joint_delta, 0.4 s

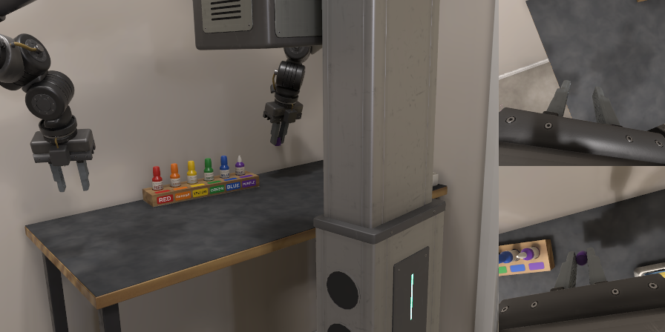R joints 76 54 -113 97 -42 -26 133, 531 -415 127, 34 -5 -94, -14 -99 0, 18. L joints 53 55 -79 116 -55 -32 95, 450 274 148, 29 -24 -93, -63 -78 0, 38. Torso joints 870. Base. Camera -593 719 425, 72 -65 -23, -68 -74 -4

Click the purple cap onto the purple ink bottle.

R523434503508465498514482 L500500500500501500500500 B500500500
